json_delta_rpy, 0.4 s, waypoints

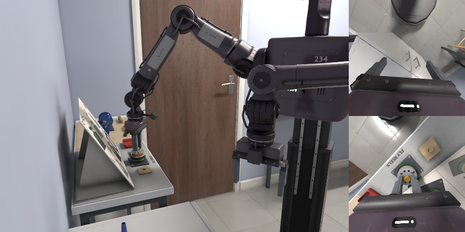R 342 -592 68, 0 0 -100, 95 30 0, 21. L 441 -45 115, 0 0 -100, 0 100 0, 110. Base. Camera 1081 155 486, -77 -57 -27, -59 81 -2

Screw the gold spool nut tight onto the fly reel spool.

{"right": {"position": {"x": 0.0, "y": -0.1, "z": 0.0}, "rotation": {"roll": 0.1, "pitch": 0.1, "yaw": 0.1}, "grip": 0.00}, "left": {"position": {"x": 0.3, "y": 0.2, "z": -0.2}, "rotation": {"roll": 0.0, "pitch": 0.1, "yaw": 0.0}}}
